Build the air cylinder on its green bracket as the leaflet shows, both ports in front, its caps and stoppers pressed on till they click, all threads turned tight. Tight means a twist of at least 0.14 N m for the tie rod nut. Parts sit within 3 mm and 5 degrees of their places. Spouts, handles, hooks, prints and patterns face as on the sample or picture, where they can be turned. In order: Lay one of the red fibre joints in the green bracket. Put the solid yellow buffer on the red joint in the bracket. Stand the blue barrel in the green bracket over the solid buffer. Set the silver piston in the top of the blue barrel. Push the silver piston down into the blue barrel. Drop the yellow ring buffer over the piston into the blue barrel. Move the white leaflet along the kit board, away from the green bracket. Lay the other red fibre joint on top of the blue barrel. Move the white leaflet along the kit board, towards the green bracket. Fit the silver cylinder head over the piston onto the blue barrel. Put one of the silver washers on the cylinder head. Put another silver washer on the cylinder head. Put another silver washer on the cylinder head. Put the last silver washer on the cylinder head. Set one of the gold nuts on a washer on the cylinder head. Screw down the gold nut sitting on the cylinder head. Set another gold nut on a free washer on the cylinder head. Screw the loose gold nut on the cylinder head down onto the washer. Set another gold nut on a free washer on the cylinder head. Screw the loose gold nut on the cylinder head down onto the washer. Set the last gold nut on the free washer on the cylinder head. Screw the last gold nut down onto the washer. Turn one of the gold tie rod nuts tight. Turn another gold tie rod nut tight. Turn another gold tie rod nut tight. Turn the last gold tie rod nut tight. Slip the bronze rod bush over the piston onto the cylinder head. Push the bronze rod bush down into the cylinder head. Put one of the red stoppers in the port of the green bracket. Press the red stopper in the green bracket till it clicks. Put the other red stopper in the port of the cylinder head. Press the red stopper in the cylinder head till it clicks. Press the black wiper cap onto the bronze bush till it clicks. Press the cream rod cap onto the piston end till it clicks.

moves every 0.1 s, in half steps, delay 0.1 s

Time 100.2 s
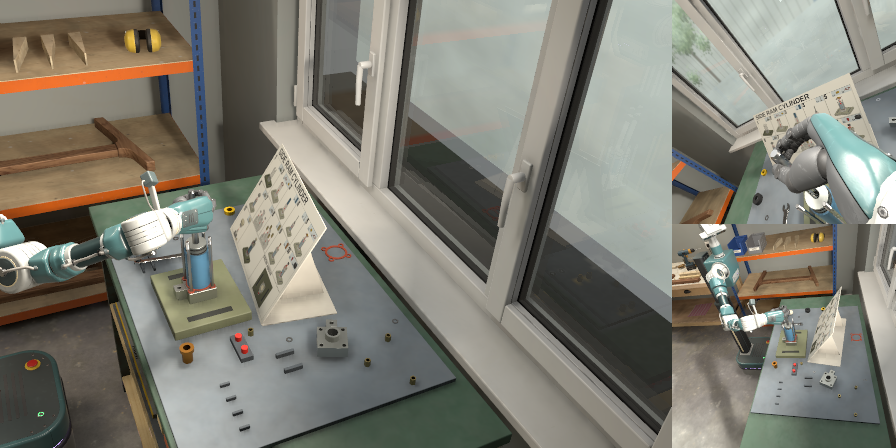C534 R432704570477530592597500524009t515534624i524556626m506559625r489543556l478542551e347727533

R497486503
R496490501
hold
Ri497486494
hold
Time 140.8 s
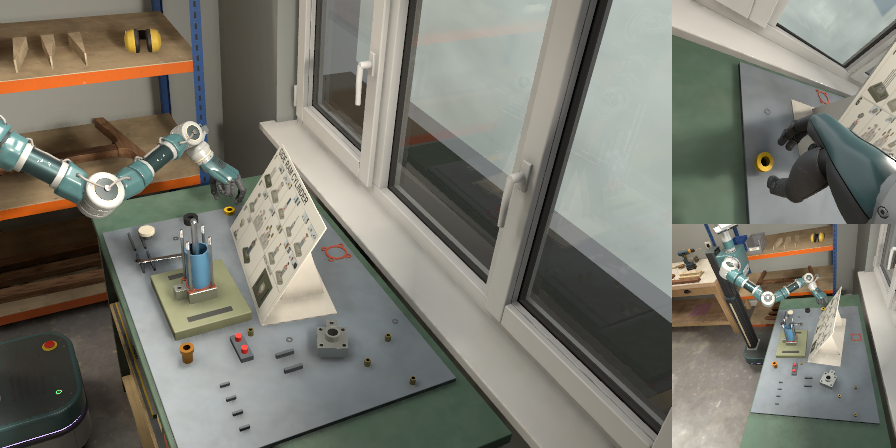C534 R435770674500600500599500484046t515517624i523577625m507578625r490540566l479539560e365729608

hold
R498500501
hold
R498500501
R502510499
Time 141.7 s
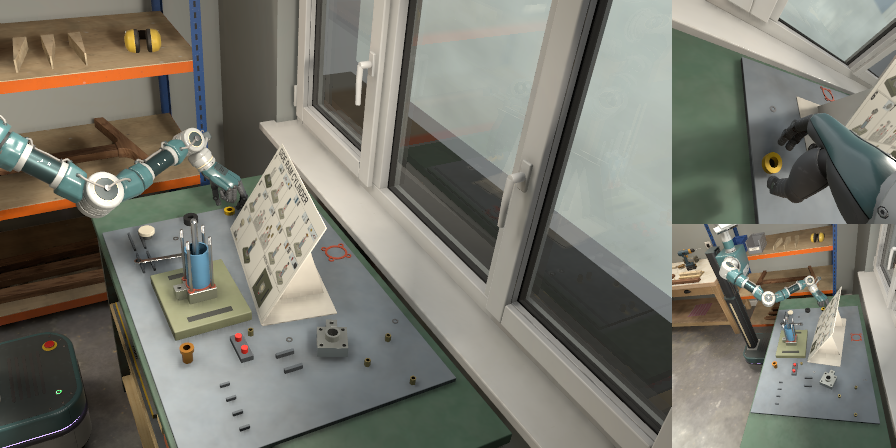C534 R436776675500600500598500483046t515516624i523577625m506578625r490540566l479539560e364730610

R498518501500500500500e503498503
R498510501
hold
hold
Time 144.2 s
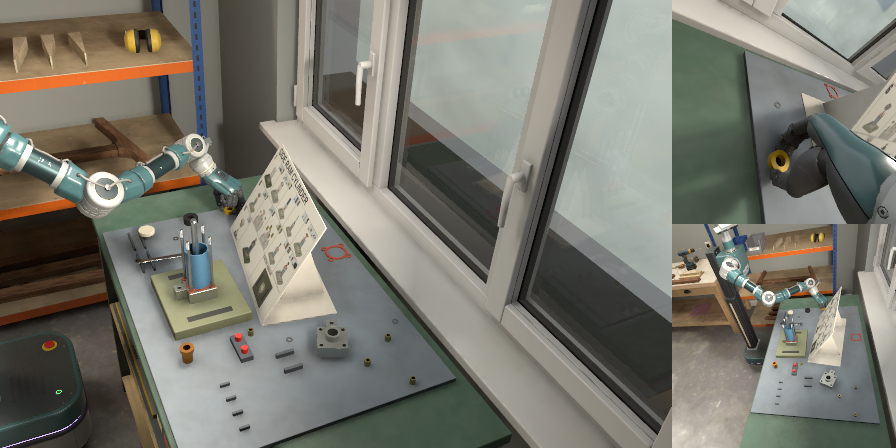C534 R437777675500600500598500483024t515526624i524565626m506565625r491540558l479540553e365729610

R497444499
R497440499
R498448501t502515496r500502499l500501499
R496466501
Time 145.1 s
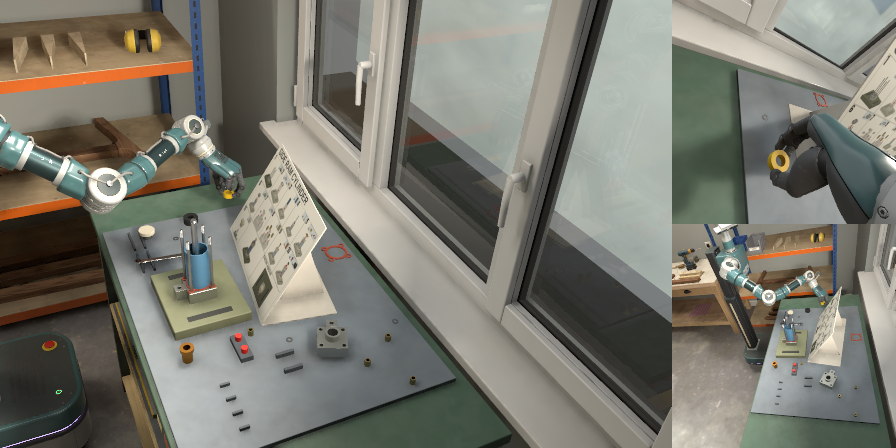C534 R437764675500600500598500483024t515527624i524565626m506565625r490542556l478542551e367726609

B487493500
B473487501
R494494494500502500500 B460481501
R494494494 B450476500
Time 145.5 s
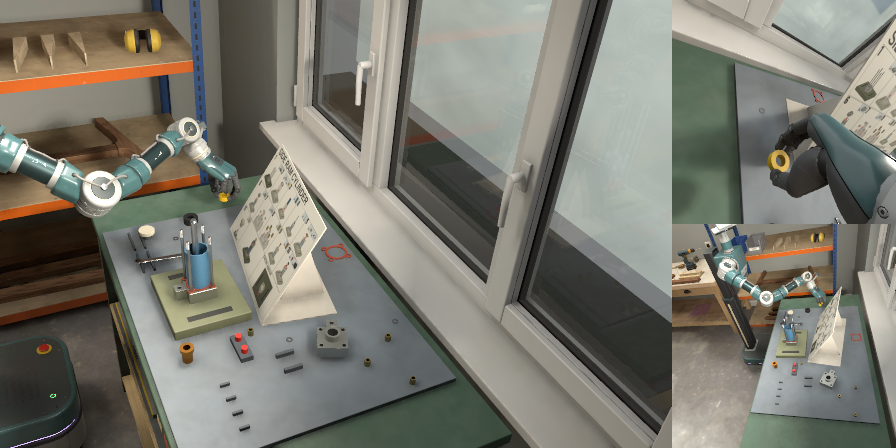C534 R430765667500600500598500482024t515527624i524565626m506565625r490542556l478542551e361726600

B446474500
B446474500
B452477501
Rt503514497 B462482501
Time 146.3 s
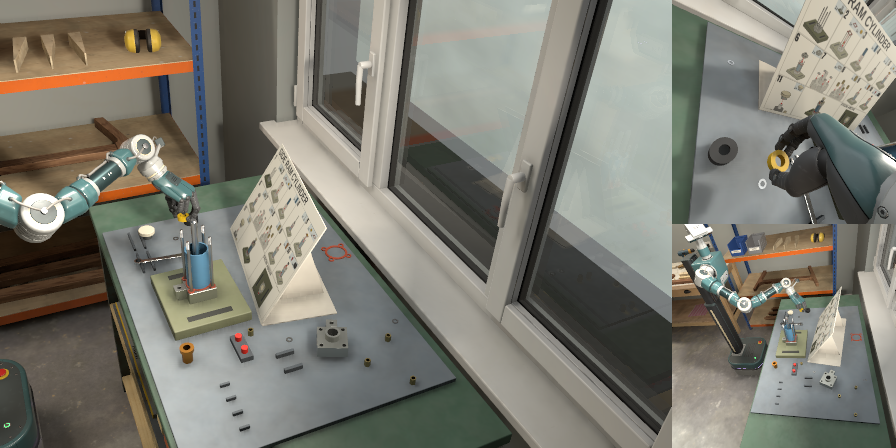C534 R410764641500600500598500482024t516526625i524565626m506565625r490542556l478542551e341726576

hold
hold
hold
hold
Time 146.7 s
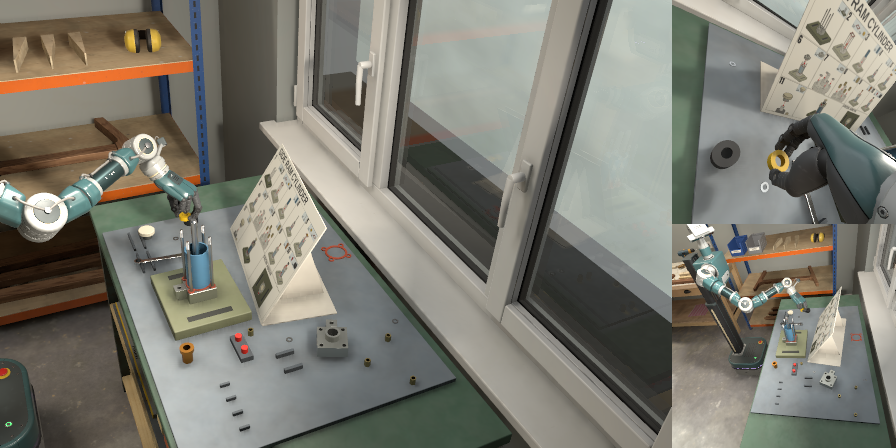C534 R410764642500600500598500482024t516526625i524565626m506565625r490542556l478542551e341726576

hold
hold
hold
hold
R499482492500496500500
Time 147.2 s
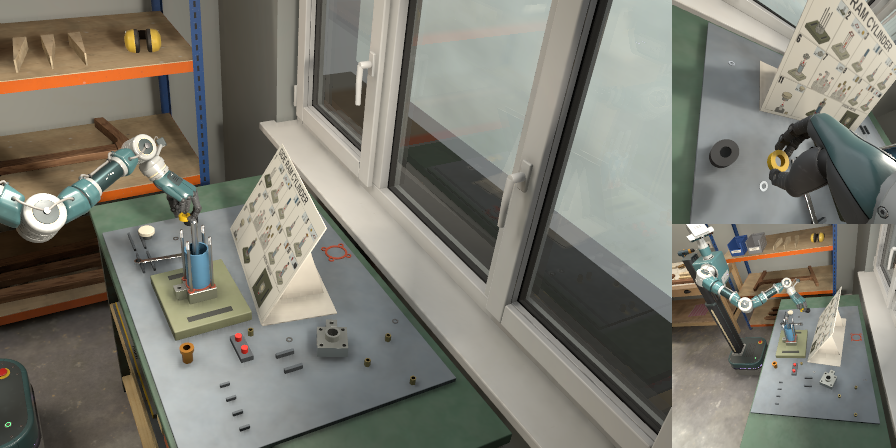C534 R410764642499600500598501482024t516526625i524565626m506565625r490542556l478542551e341726576

R502462482500492500500
R507436470500488500500
R507422466500484500500t501515496i498491497m500495498
R511408458500482500500
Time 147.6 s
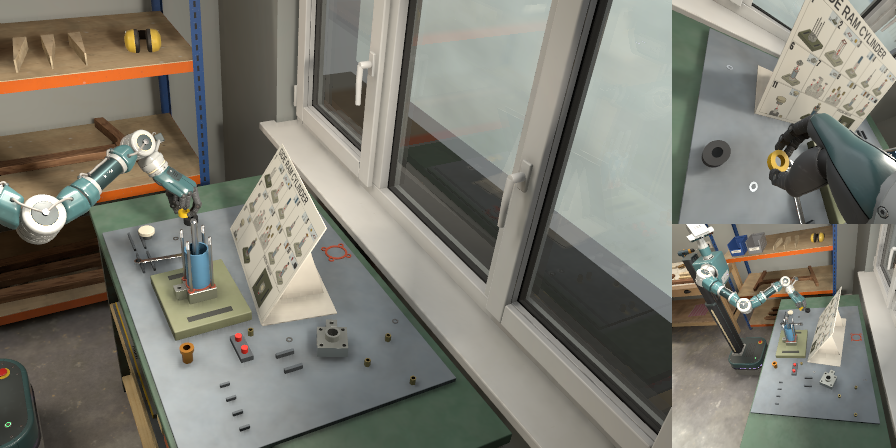C534 R412755637500600500599500489024t516526625i524565626m506565625r490542556l478542551e344723570

R511404454500482500500
R514404449500480500500
R514410442498478501500e520456448
R517414435498478501500
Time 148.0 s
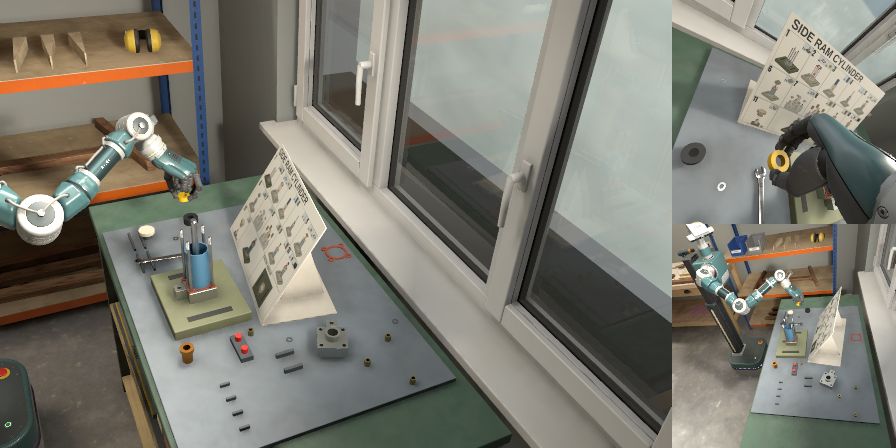C534 R415736627499600500600501503024t516526625i524565625m507565625r490542556l478542551e348715560

R519420428500480500500
R521430421500480500500
R523436416500478500500
R525446409500478500500
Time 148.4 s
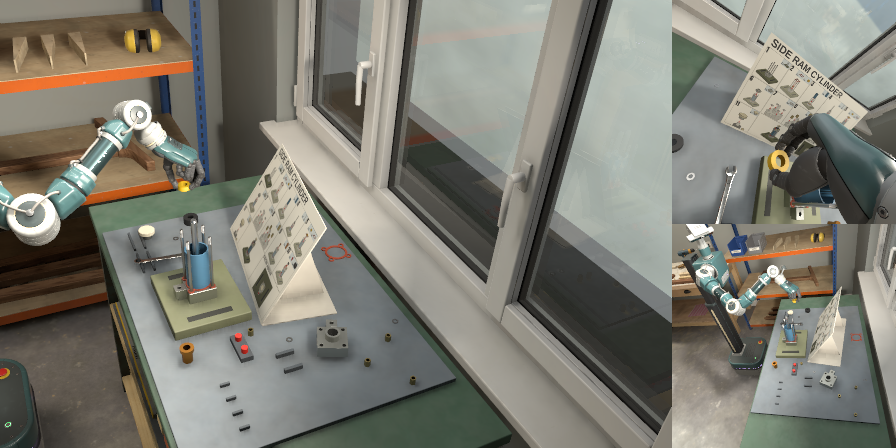C534 R419720611500600500598500518024t516526625i524565625m507565625r490542556l478542551e349708548

R526456406500480500500
R528460403500480500500
R528462403500480500500
R525468409500482500500
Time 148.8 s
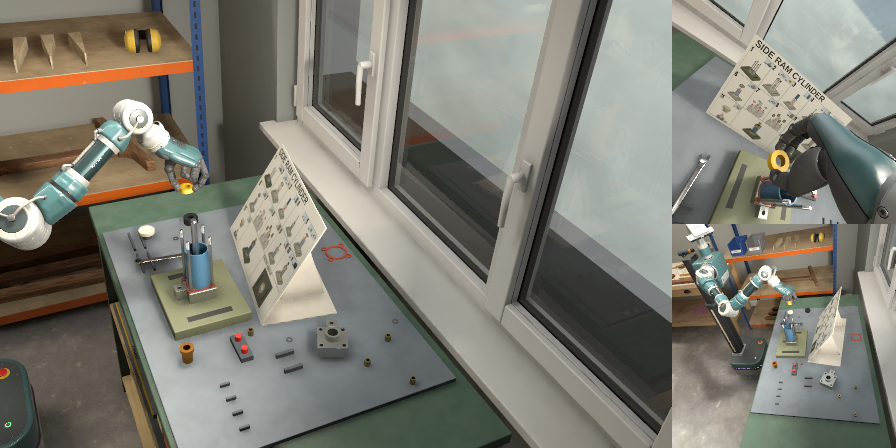C534 R425711591500600500594500533024t516526625i524565625m507565625r490542556l478542551e348703536

R521478421499484498500
R514496444497488499500
R508512468498492501500
R502514487500496500500
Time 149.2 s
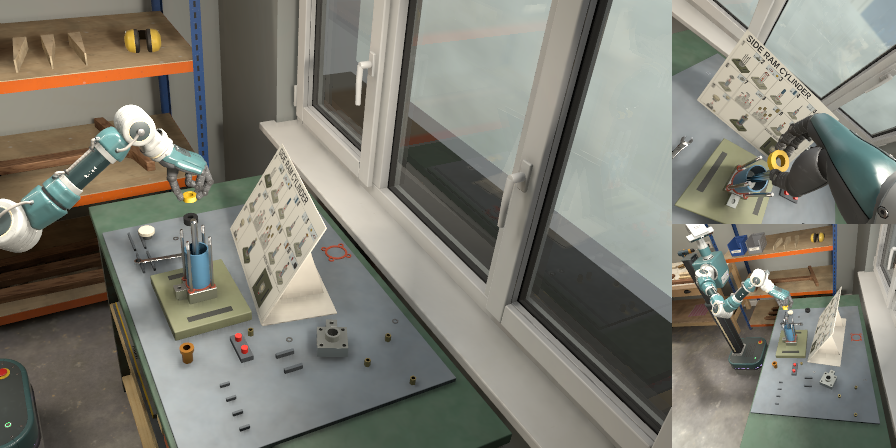C534 R429708576500600500590500543024t516526625i524565625m507565625r490542556l478542551e346701531

hold
hold
hold
R497508499
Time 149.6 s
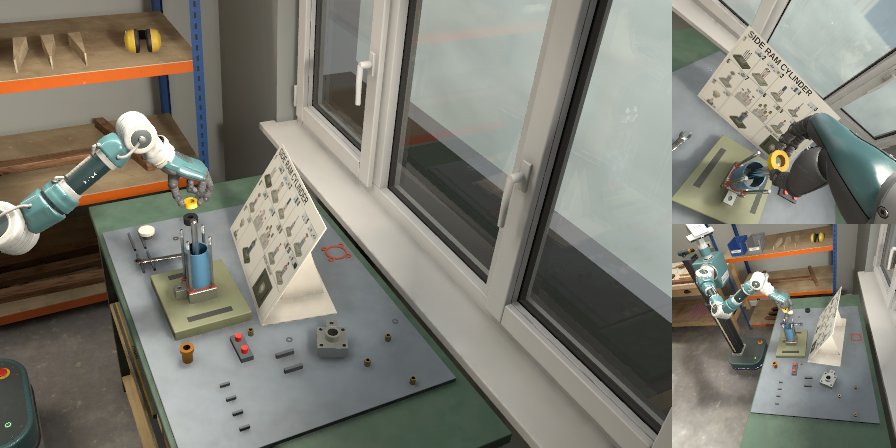C534 R430709575500600500590500544024t516526625i524565625m507565625r490542556l478542551e346701530

R500518494
R501522491
R501522491
R502520493
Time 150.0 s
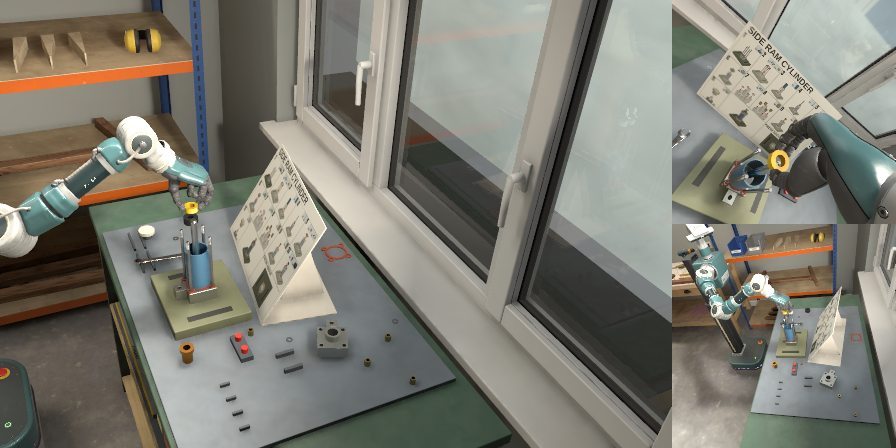C534 R430713574500600500590500544024t516526625i524565625m507565625r490542556l478542551e344703529

R502516493
R499510496
hold
R496498501
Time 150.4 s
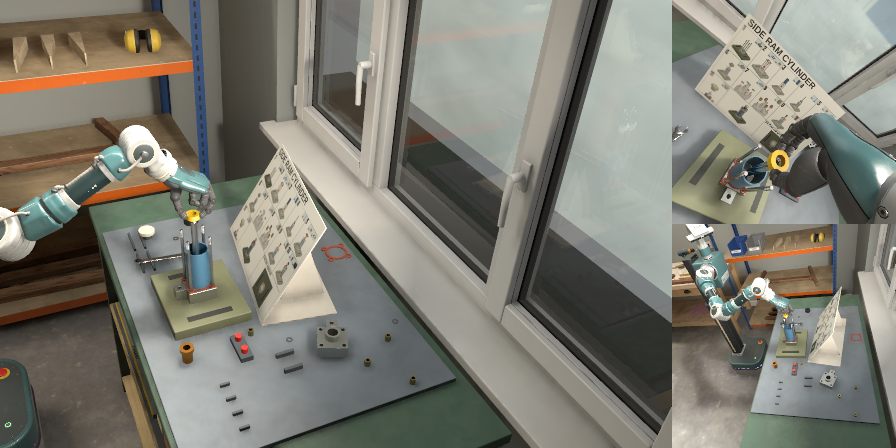C534 R431716573500600500590500544024t516526625i524565625m507565625r490542556l478542551e344704528

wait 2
R498500501
R498504501
R498506501
R496506501
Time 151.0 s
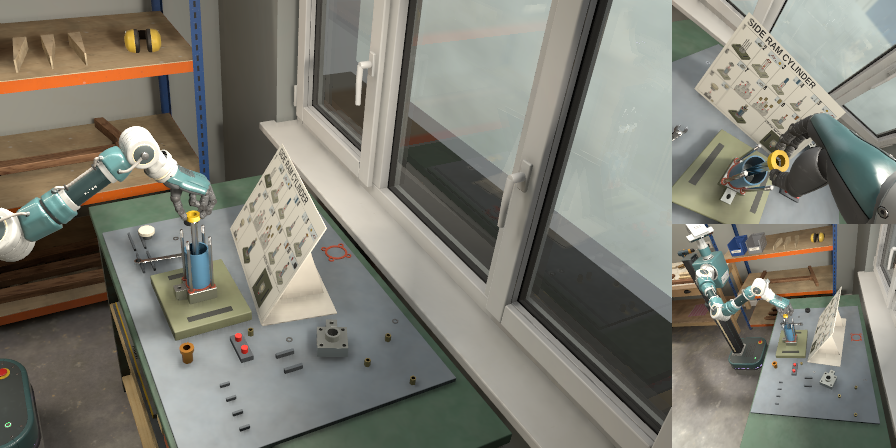C534 R431717573500600500590500544024t516526625i524565625m507565625r490542556l478542551e344704528

R496506499
R496508499
hold
hold
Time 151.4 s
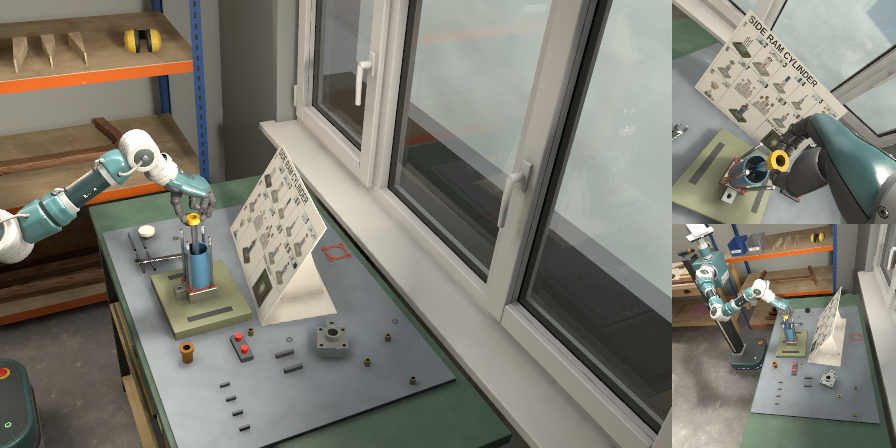C534 R431719572500600500590500544024t516526625i524565625m507565625r490542556l478542551e343705528

hold
R499512503
R499528503
R496542501
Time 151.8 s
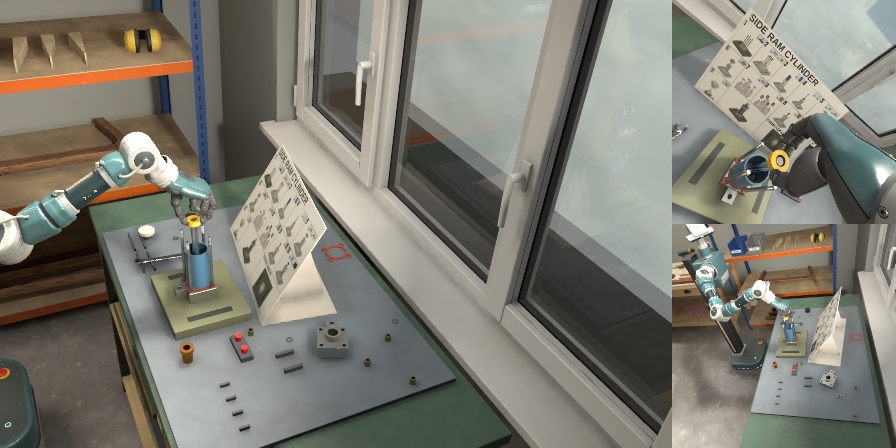C534 R431722573500600500590500544024t516526625i524565625m507565625r490542556l478542551e343706528

R496544501
R498544501
R499544503500498500500
R496540501e494510496
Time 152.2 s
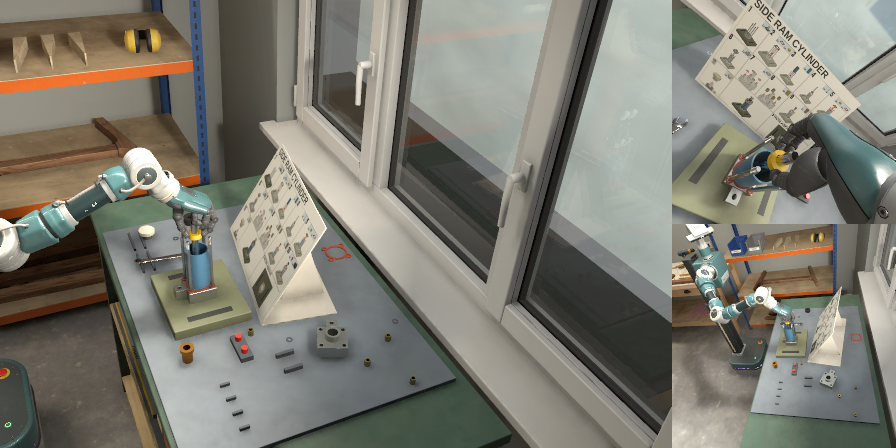C534 R431731573500600500590500544024t515526625i524565625m507565625r490542556l478542551e341710527

R496530501500500500500
R498516501
hold
hold
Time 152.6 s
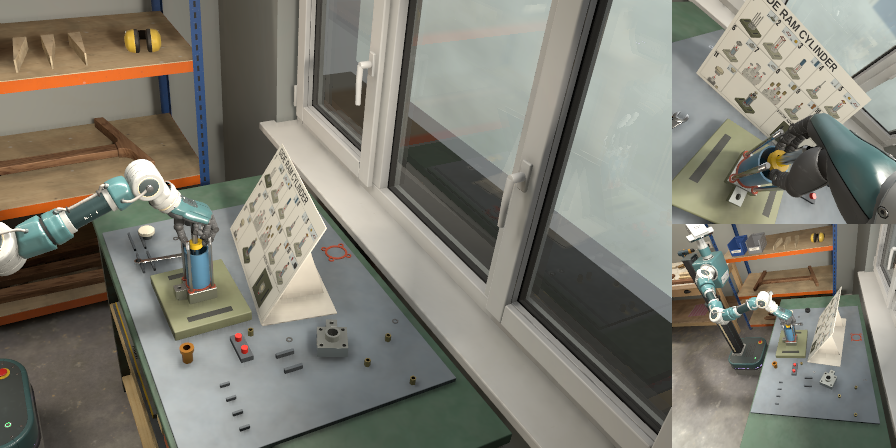C534 R432736573500600500590500544024t515526625i524565625m507565625r490542556l478542551e340711526

hold
R496496501t500508498i499496499m500498499
R496494501t500501500i500499500m500499500
Rt500499500i500501500m500501500
R496492501t501499500i500502500m500502500
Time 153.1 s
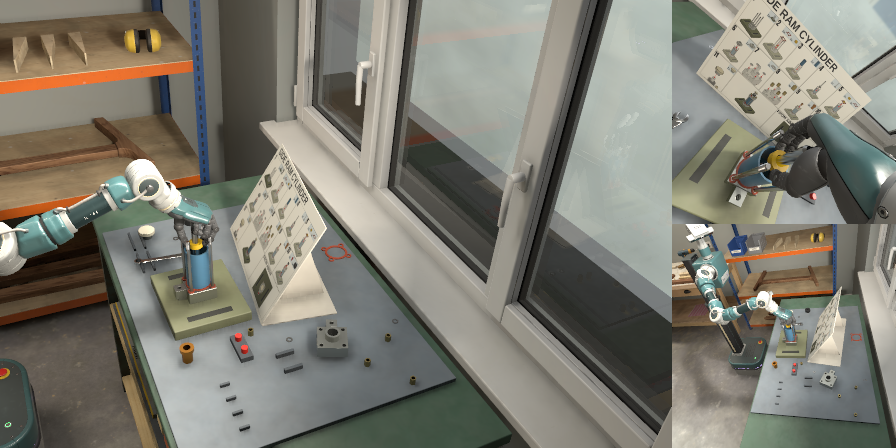C534 R432735573500600500590500544026t515525625i524566625m507565625r490542556l478542551e340711526

R498482501t501498500i500502500m500502500
R498466501t500498500i500503500m500503500
R498446501t500493500i500508500m500508500r500500503l500499503
R496428501i500508500m500508500r500499504
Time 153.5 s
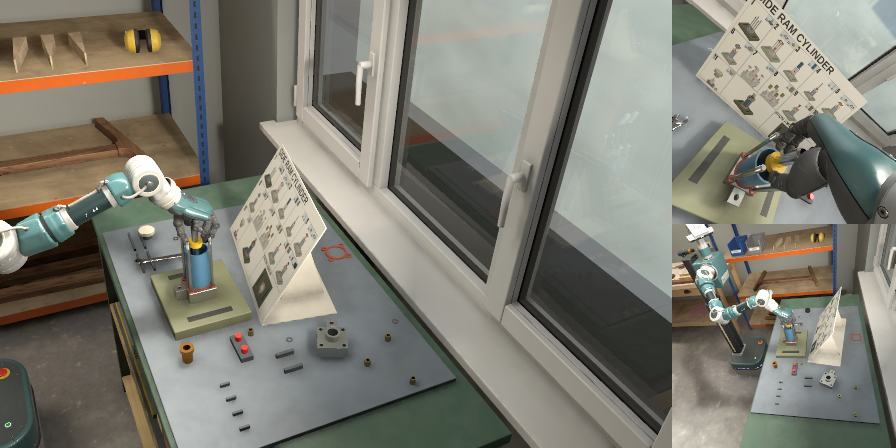C534 R432731573500600500590500544031t515523625i524569625m507569625r490543556l478541551e341708527

R496422499m500506500r500497504l501498506
R496426501r500498505l500499504
R498442501r500499505l500500502
R498460501r500501503l500500502
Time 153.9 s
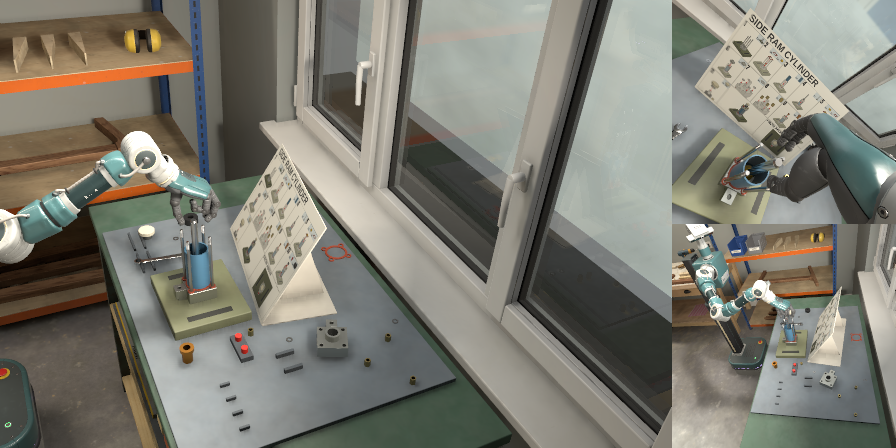C534 R432716573500600500590500544044t515517625i524576626m507576625r490540562l478539557e345703529

R497480499r500500502
R496492501r500500502
R496498501l501500501
Rt500501500l501500501
R496496501
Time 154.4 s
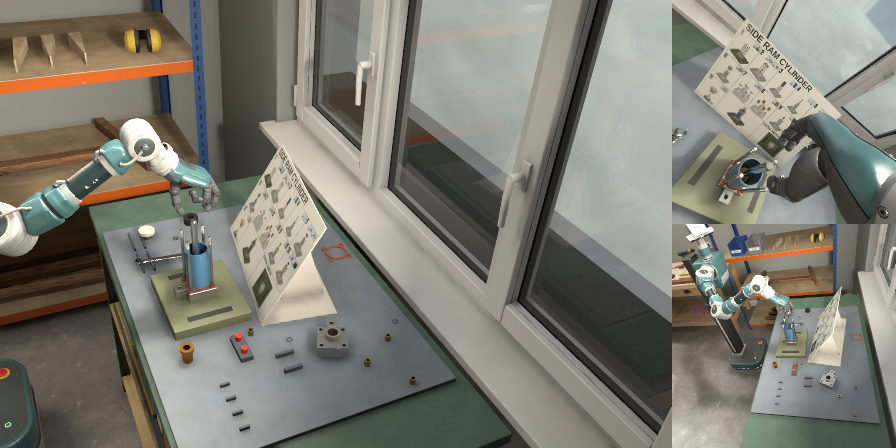C534 R432712573500600500590500544044t515517625i524576626m507576625r490540566l479539559e345701530

R496482501l500500501
R496468501
R496462501
R496466501
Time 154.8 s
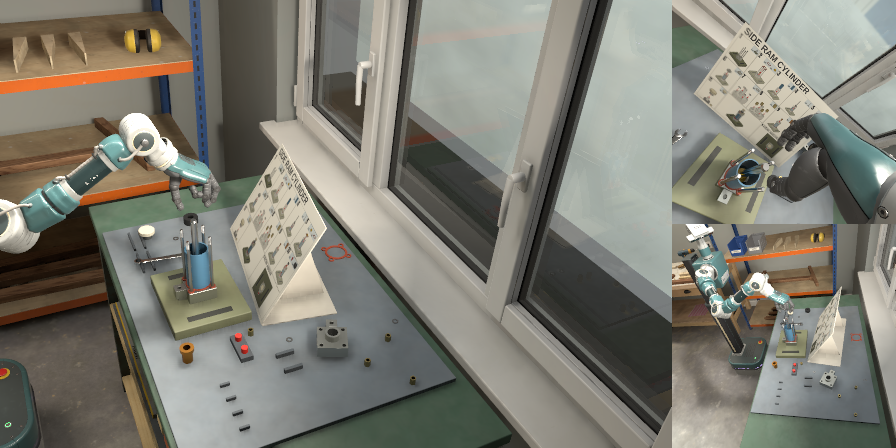C534 R432707573500600500590500544044t515517625i524576626m507576625r490540566l479539560e346699531

R498478501
hold
R496498501
hold
hold
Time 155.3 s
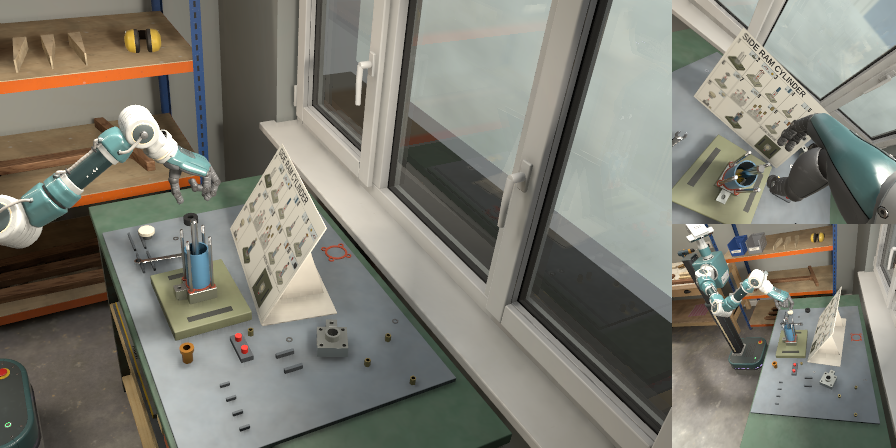C534 R432705573500600500590500544044t515517625i524576626m507576625r490540566l479539560e347698531

B500498504
B500494512
B499489522
B499484531
B499480539
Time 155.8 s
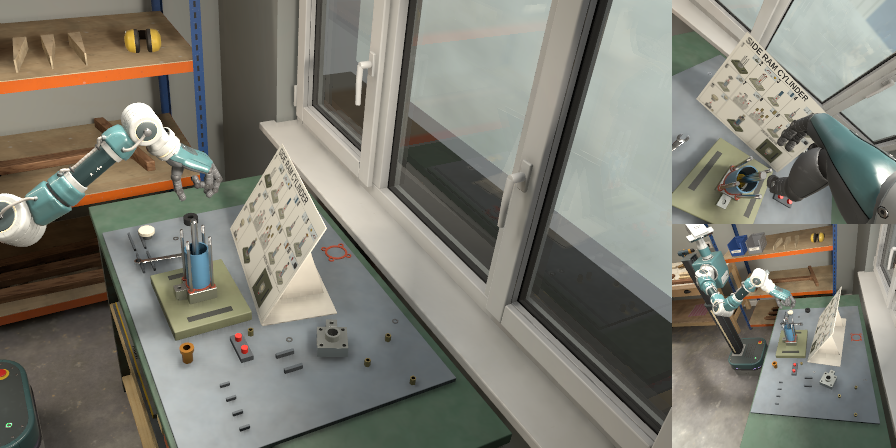C534 R434705578500600500588500548044t515517625i524576626m507576625r490540566l479539560e352698534

B499476547
B499472554
B499469561
B499466567
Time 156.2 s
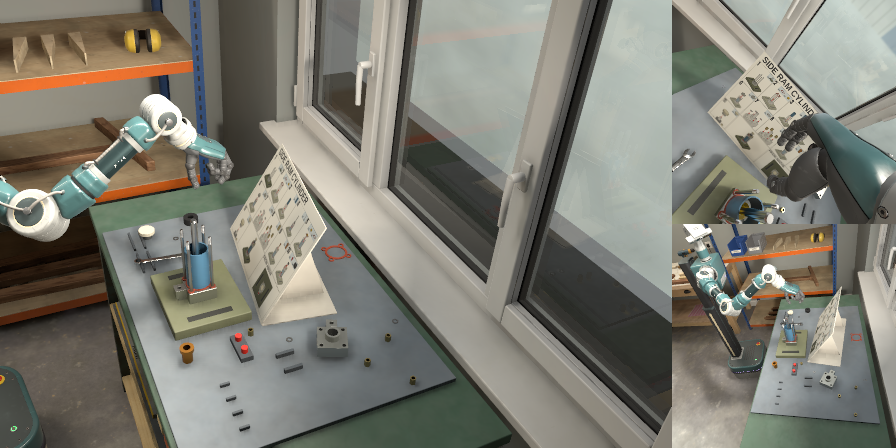C534 R439705596500600500580500560044t515517625i524576626m507576625r490540566l479539560e365698541

B499463573
B500461577
B500459580
B500458583
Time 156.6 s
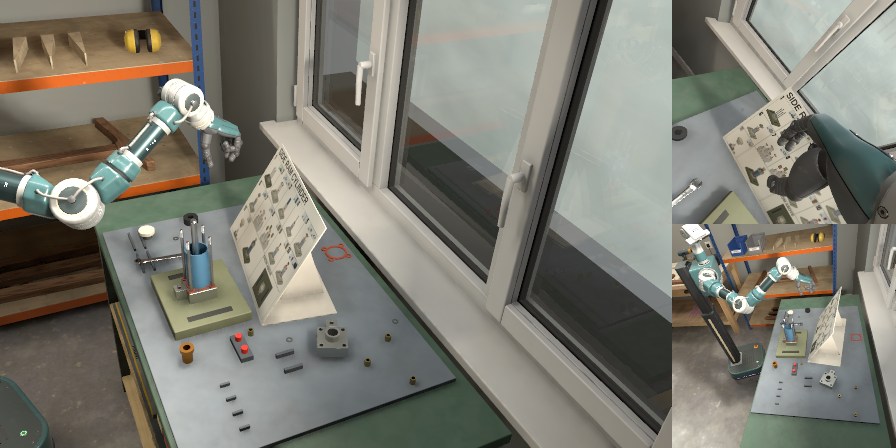C534 R441705625500600500565500576044t515517625i524576626m507576625r490540566l479539560e381698556

B500457585
B500457586
B500457585
B500458584
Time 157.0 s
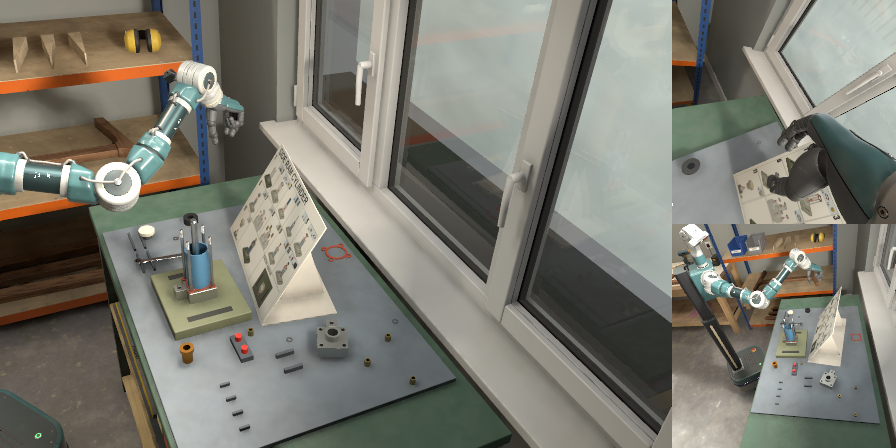C534 R436705658499600500545500589044t515517625i524576626m507576625r490540566l479539560e395698577

B500458582
B499460579
B499462575
B499465570
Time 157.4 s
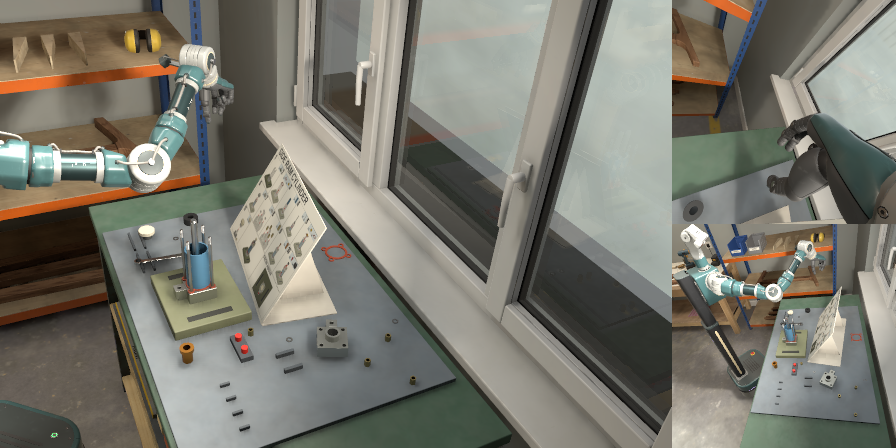C534 R424705687499600500523500597044t515517625i524576626m507576625r490540566l479539560e403698598

B500467565
B499471558
B499474551
B499478543
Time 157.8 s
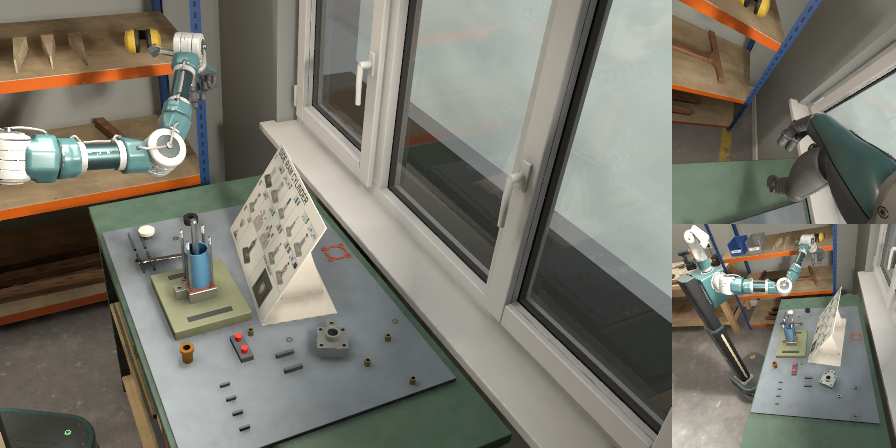C534 R410705708500600500504500600044t515517625i524576626m507576625r490540566l479539560e405698615

B499482535
B499487527
B499492518
B500496509
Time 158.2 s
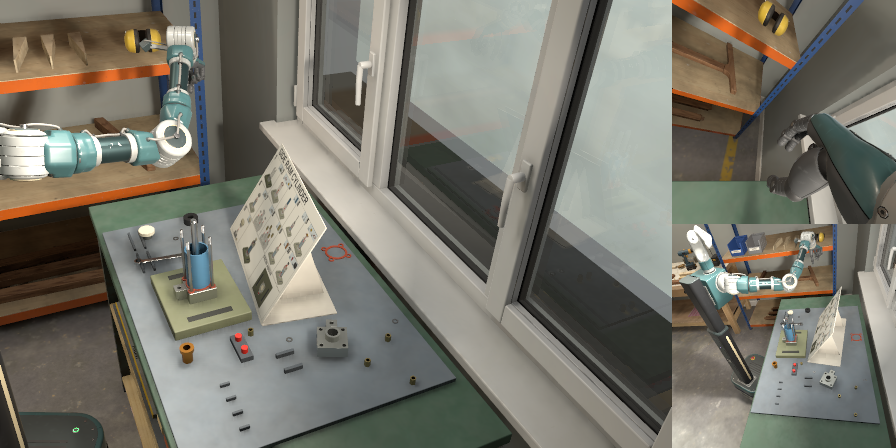C534 R401705717500600500495500600044t515517625i524576626m507576625r490540566l479539560e406698624

hold
hold
hold
hold
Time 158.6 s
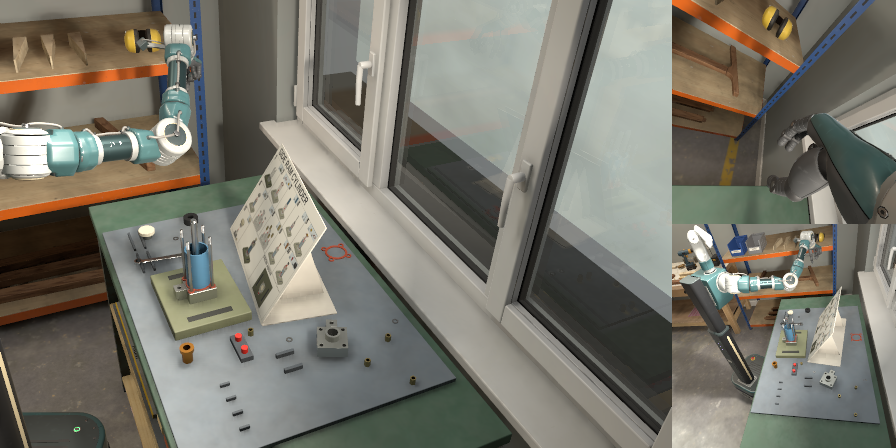C534 R400705718500600500494500600044t515517625i524576626m507576625r490540566l479539560e406698624

hold
R503494497502502499500
R520480497505506496500
R551456495510512492500e501490504
R586428491514520487500e499490503
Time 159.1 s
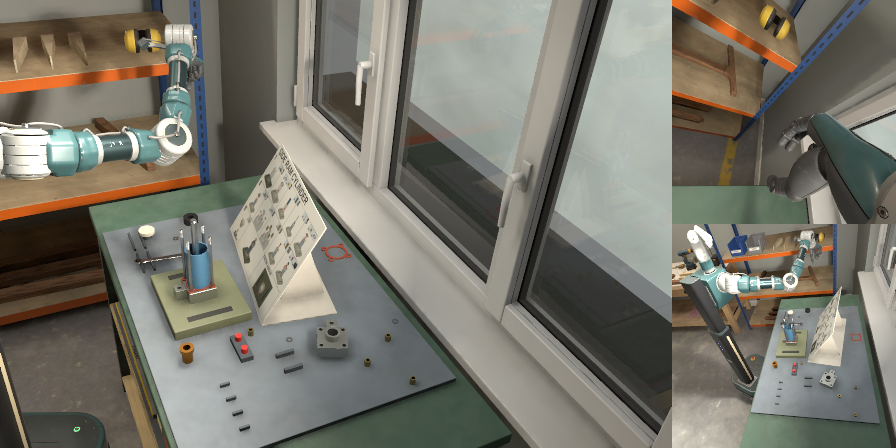C534 R403702718501600502497498600044t515517625i524576626m507576625r490540566l479539560e406697624

R615410479517530483500e501484504
R639398462519538483500e506478500
R657394441517544483500e508474497
R666400419514548487500e508472497
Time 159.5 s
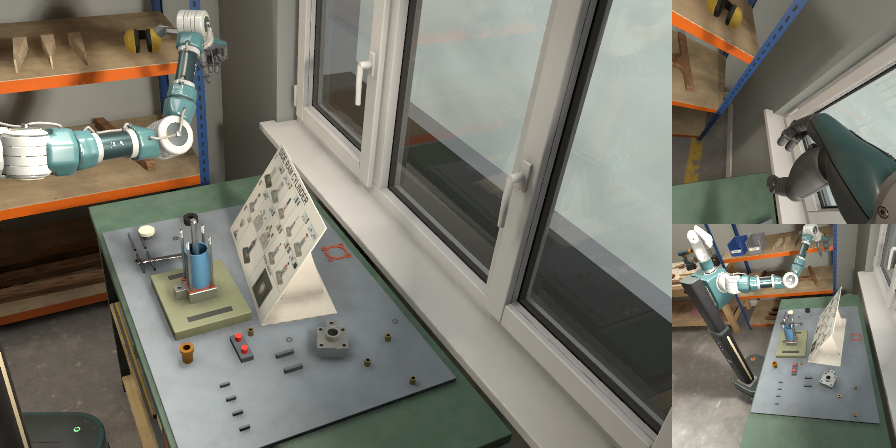C534 R430684713514598512518485597044t515517625i524576626m507576625r490540566l479539560e407693624

R664412398511550490500e509474495
R651432386508550493500e509478495
R632452380504548499500e508480493
R607472388501542502500e505482496
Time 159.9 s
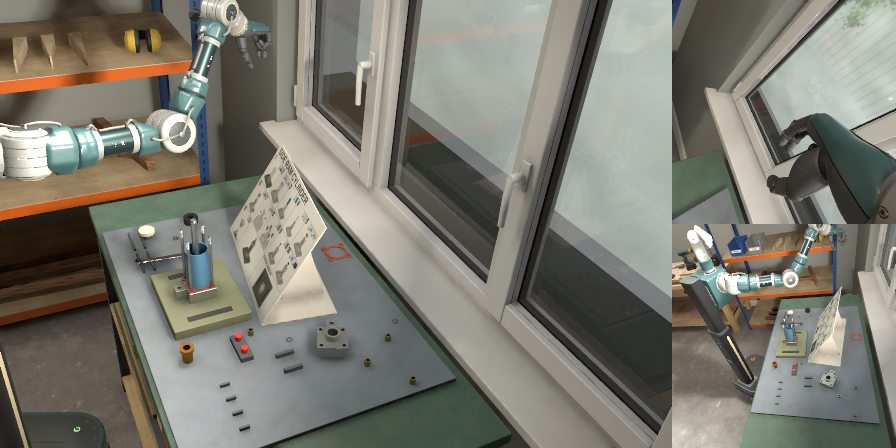C534 R463668692523596513549477584044t515517625i524576626m507576625r490540566l479539560e409688622

R581486404499534503500e505486496
R553494428497524503500e504490494
R528496454499514503500e507490495
R510498480498506501500e501496497
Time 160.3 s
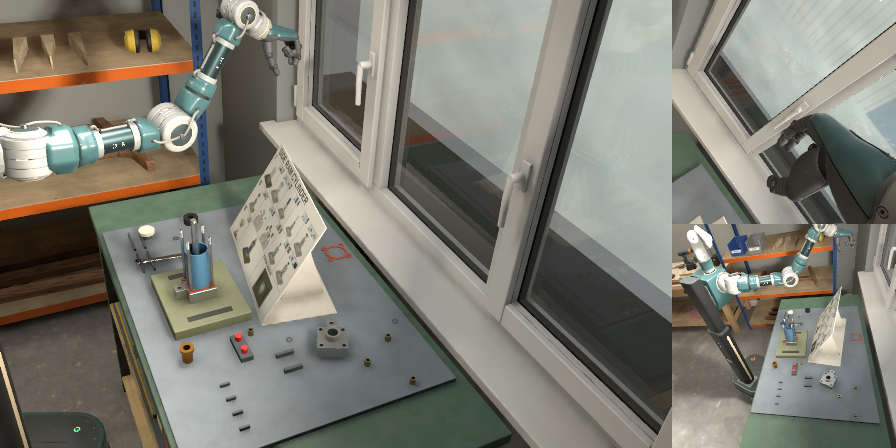C534 R478665674522597508567479572044t515517625i524576626m507576625r490540566l479539560e410686622

hold
hold
R497498497
hold
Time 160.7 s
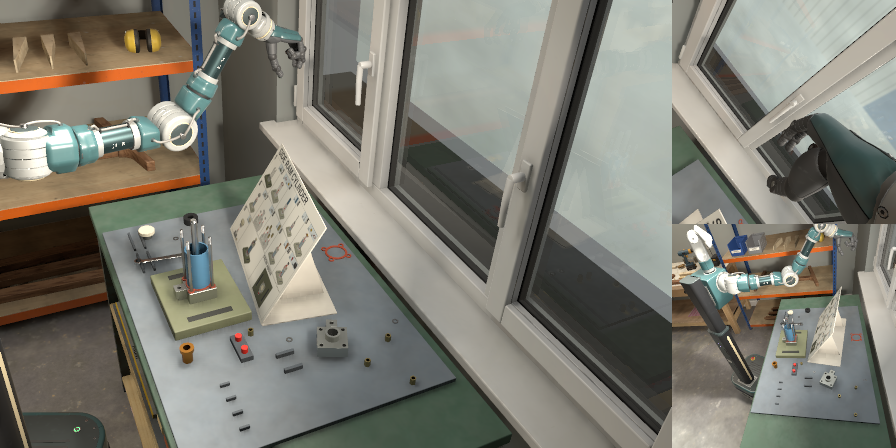C534 R479665673522597507568480571044t515517625i524576626m507576625r490540566l479539560e410685622

hold
hold
R496498495
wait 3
R498498494
R507500483501504502500
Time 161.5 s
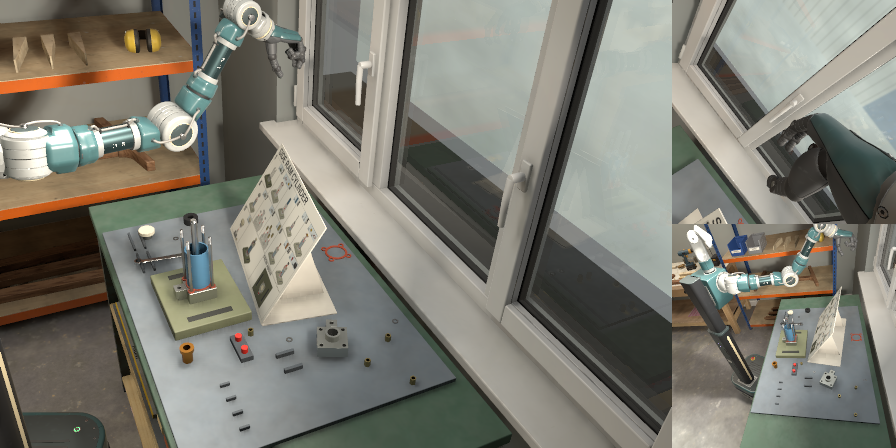C534 R479665673522597506568480571044t515517625i524576626m507576625r490540566l479539560e410686622

R522502460499512504500e501496497
R540506433498520507500e502490499
R549514409498526511500e505488496
R554526388494532519500e507486489
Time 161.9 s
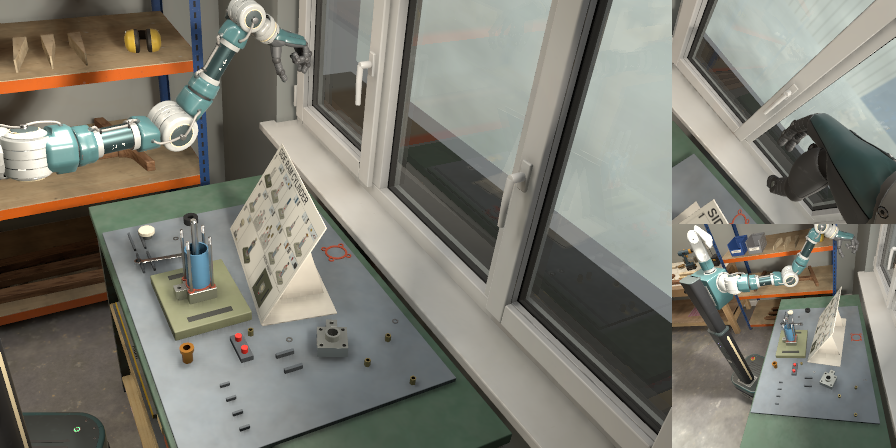C534 R485667663519598504575483564044t515517625i524576626m507576625r490540566l479539560e411684621

R551542372491534524500e509482490
R542558367489534529500e511480490
R528570367489532536500e509478490
R512578377486530539500e509482488
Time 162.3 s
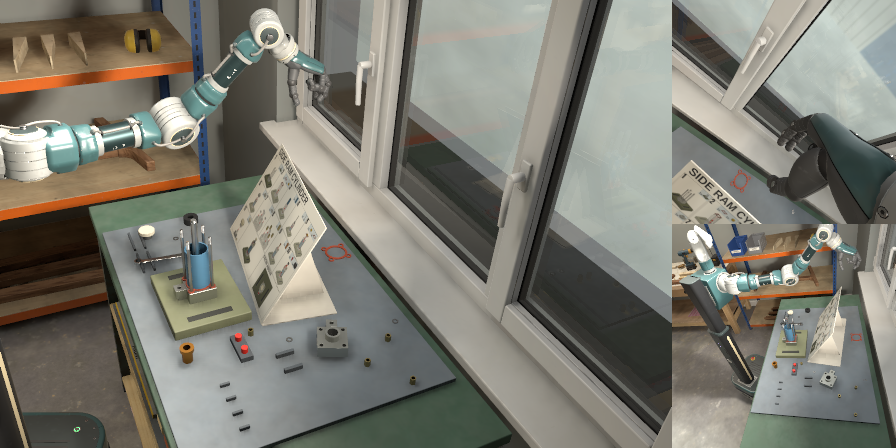C534 R494677637500600496589502545044t515517625i524576626m507576625r490540566l479539560e412681619

R496578391486524539500e511484490
R484574410488518538500
R477564429489512536500
R480552448491508529500
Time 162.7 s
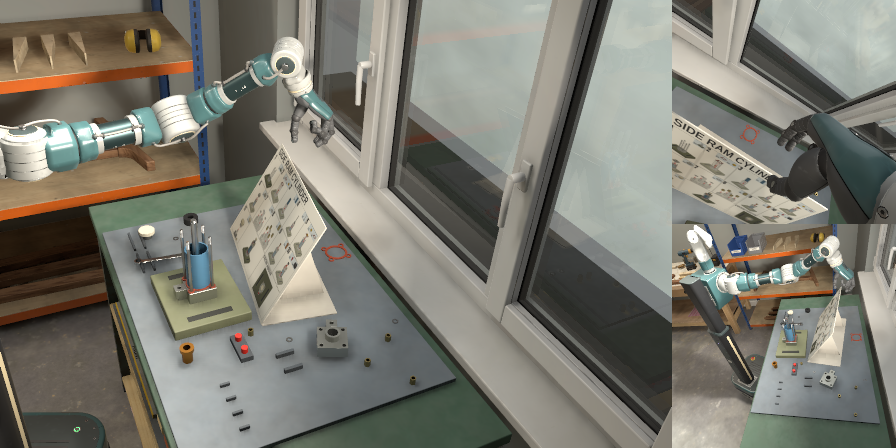C534 R492693616471595491591530529044t515517625i524576626m507576625r490540566l479539560e415681616

R481534464494504519500
R487518481495502510500
R493504492
Re487454517
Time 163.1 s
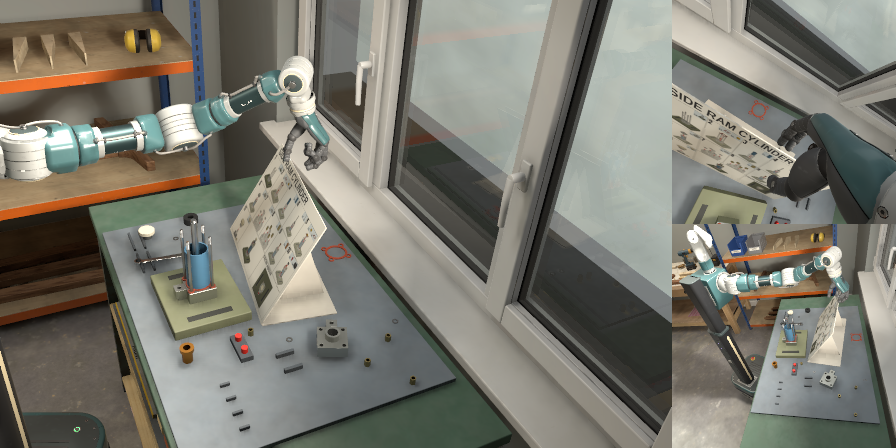C534 R489699610459591488587542525044t515517625i524576626m507576625r490540566l479539560e416683614

R497498497
hold
R499502498
R505512507
